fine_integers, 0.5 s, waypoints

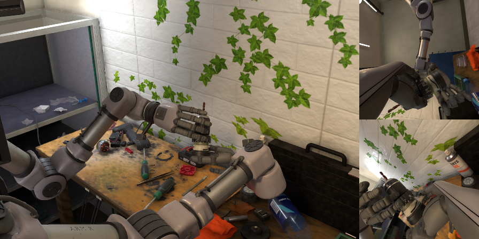R 589 110 924, -63 77 -8, 75 59 -28, 79, tips 15 4 124, 26 106 124, 5 90 125, -15 90 122, -40 101 104. L 604 134 975, 79 -50 -37, 35 85 -40, 37, tips 14 -27 126, 24 -82 127, 5 -75 123, -16 -107 122, -40 -102 103. Base. Camera 97 -654 1462, 44 79 -43, 86 -50 -3
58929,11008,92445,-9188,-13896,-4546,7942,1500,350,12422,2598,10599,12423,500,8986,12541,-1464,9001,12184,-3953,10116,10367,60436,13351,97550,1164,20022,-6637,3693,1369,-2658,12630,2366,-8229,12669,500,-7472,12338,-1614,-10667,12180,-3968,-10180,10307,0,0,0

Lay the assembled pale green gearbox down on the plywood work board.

58902,11097,92407,-9153,-13888,-4527,7858,1493,409,12473,2598,10449,12473,500,9007,12543,-1430,9025,12183,-3874,9708,10605,56655,20928,97325,-643,21858,-7647,2201,1825,-6408,11261,2152,-6472,12461,500,-5854,11783,-1659,-10660,12184,-3943,-10188,10304,4,-42,1
